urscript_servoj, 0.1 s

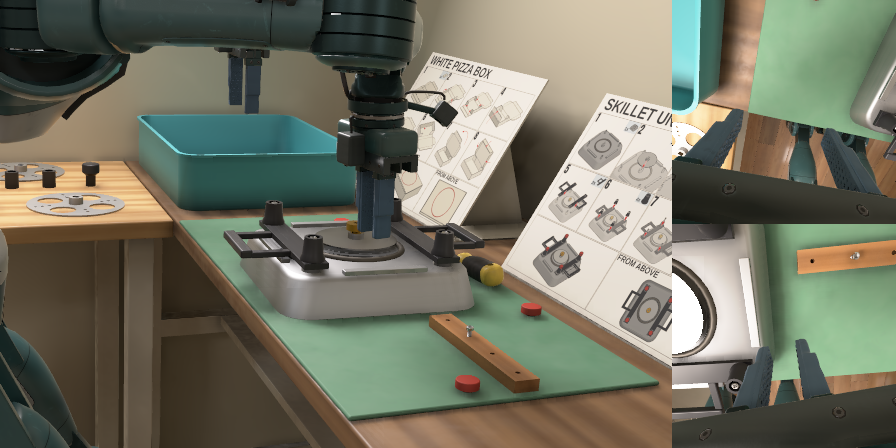R joints 93 42 -101 109 -93 80 -120, 435 -156 931, 4 0 -100, 13 -99 1, 25. L joints 100 68 -94 116 -85 92 -132, 401 296 1011, 1 -1 -100, 0 -100 1, 80. Torso joints 405. Base. Camera -54 -1245 1241, 36 90 -25, 93 -36 6
servoj([1.6213, 0.7282, -1.7646, 1.9053, -1.6246, 1.3968, -2.0917]) # right
rq_move(197) # right
servoj([1.7439, 1.1788, -1.6424, 2.0210, -1.4749, 1.6120, -2.2990]) # left
rq_move(69) # left
set_torso([0.405])
set_base([0.000, 0.000, 0.0000])

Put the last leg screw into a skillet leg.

servoj([1.6015, 0.8079, -1.7670, 1.7990, -1.6552, 1.3632, -2.1297]) # right
set_base([0.000, 0.000, 0.0001])
